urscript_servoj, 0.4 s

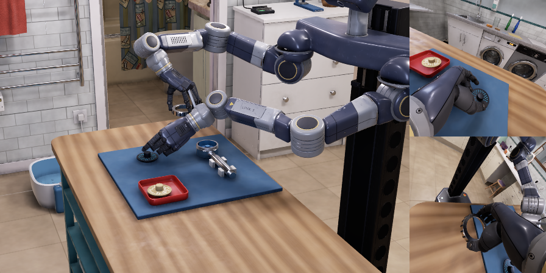R joints 64 101 -90 64 132 -115 -117, 413 -381 98, 0 0 -100, -59 80 0, 69, tips 15 7 125, 21 91 125, 4 90 126, -12 86 122, -27 86 110. L joints -18 79 -79 56 22 -59 130, 617 -258 62, 33 -70 -63, -90 -43 0, 30, tips 15 -15 125, 15 -78 125, 6 -44 74, -10 -41 66, -22 -39 60. Torso joints 465. Base. Camera 1536 1210 817, -56 -73 -39, -80 61 1
servoj([1.1180, 1.7648, -1.5642, 1.1173, 2.3093, -2.0095, -2.0451]) # right
rq_move(72) # right
set_thumb([0.015, 0.007, 0.125]) # right
set_index([0.021, 0.091, 0.125]) # right
set_middle([0.004, 0.090, 0.126]) # right
set_ring([-0.012, 0.086, 0.122]) # right
set_little([-0.027, 0.086, 0.110]) # right
servoj([-0.3081, 1.3740, -1.3739, 0.9788, 0.3904, -1.0363, 2.2624]) # left
rq_move(175) # left
set_thumb([0.015, -0.015, 0.125]) # left
set_index([0.015, -0.078, 0.125]) # left
set_middle([0.006, -0.044, 0.074]) # left
set_ring([-0.010, -0.041, 0.066]) # left
set_little([-0.022, -0.039, 0.060]) # left
set_torso([0.465])
set_base([0.000, 0.000, 0.0000])

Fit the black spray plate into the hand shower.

rq_move(111) # right
set_thumb([0.016, 0.036, 0.121]) # right
set_index([0.021, 0.069, 0.125]) # right
set_middle([0.004, 0.081, 0.124]) # right
set_ring([-0.012, 0.085, 0.122]) # right
set_little([-0.027, 0.088, 0.109]) # right
servoj([-0.3507, 1.3381, -1.3772, 0.9000, 0.3519, -0.9814, 2.2827]) # left
rq_move(232) # left
set_thumb([0.015, -0.031, 0.125]) # left
set_index([0.015, -0.062, 0.125]) # left
set_little([-0.021, -0.039, 0.059]) # left
set_base([0.000, 0.000, 0.0001])
